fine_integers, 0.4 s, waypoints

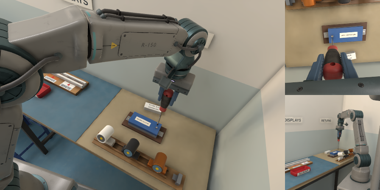R 435 -364 1044, 1 0 -100, 16 99 0, 32. Camera 65 -336 1433, 67 10 -73, 27 -96 12
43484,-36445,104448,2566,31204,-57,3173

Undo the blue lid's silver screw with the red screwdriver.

43248,-36764,104489,16710,26481,104,2248
